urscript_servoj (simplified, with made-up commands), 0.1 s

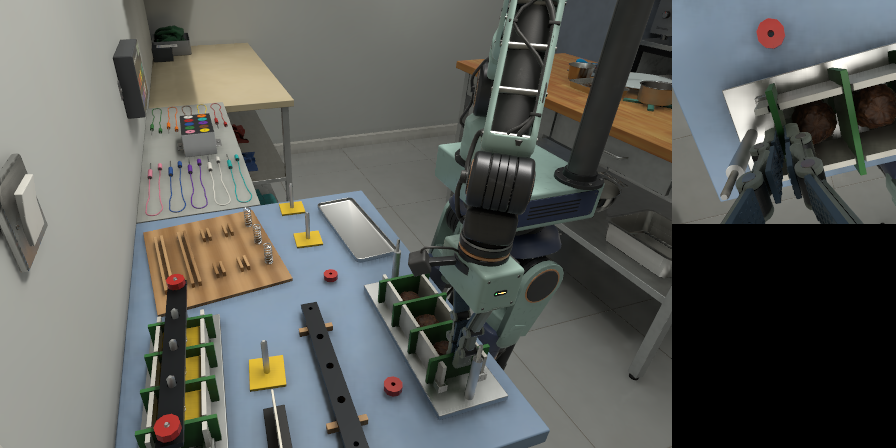R joints -57 33 -3 113 2 34 52, 297 366 68, 1 0 -100, 1 -100 0, 5. Torso joints 439. Base. Camera 615 760 586, -25 -81 -53, -96 30 1
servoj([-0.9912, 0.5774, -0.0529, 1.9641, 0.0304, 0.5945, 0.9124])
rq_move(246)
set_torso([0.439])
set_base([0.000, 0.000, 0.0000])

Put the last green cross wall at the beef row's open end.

servoj([-0.9907, 0.5845, -0.0523, 1.9640, 0.0311, 0.5872, 0.9121])
rq_move(255)
set_base([0.000, 0.000, -0.0001])
